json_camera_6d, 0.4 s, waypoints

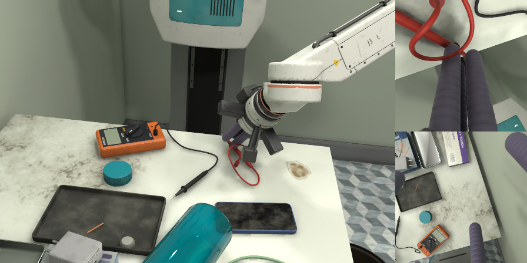R -365 -246 626, -20 98 0, -89 -18 -42, 116. L 73 15 949, -36 39 85, -93 -20 -30, 9. Camera 579, 5 -82 -57
{"right": {"position": [-0.365, -0.246, 0.626], "rotation": [0.410, 0.079, -0.908, -0.890, -0.183, -0.418], "gripper": 0.116}, "left": {"position": [0.073, 0.015, 0.949], "rotation": [-0.047, 0.899, -0.436, -0.933, -0.195, -0.302], "gripper": 0.009}}

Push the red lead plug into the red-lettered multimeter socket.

{"right": {"position": [-0.365, -0.246, 0.627], "rotation": [0.410, 0.078, -0.909, -0.890, -0.184, -0.418], "gripper": 0.116}, "left": {"position": [0.086, 0.021, 0.965], "rotation": [-0.053, 0.901, -0.431, -0.934, -0.198, -0.299], "gripper": 0.019}}
